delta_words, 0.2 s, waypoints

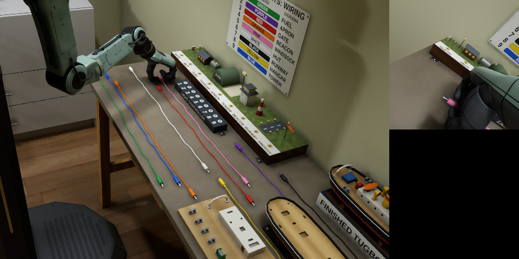R -40 919 1519, 3 100 2, 89 -4 45, 9, tips 22 36 129, 24 77 131, 8 52 90, -14 49 80. Base. Camera 916, 6 60 79, 99 -10 0

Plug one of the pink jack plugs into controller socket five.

R down 3 open 1t500500500i499499500m500500500r500500500 B500500500
